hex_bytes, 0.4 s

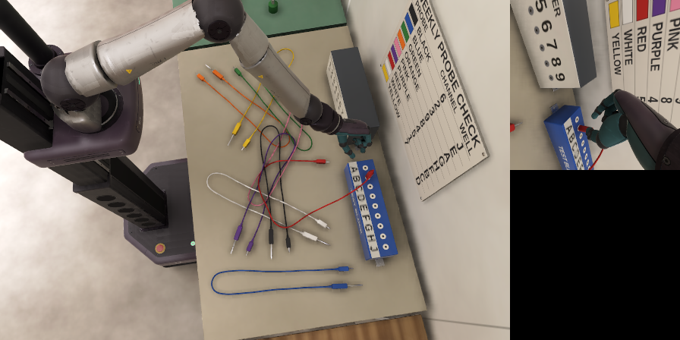R 242 1033 408, 29 78 -55, 88 0 47, 9, tips 15 30 124, 15 64 125, 6 44 73, -10 40 65, -22 40 58. Base. Camera 1168, -5 94 33, 100 5 0

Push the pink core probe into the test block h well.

A8E71560E8FEDBDA76E8380080080080080080080A7FB8128008008008057F2814800800800
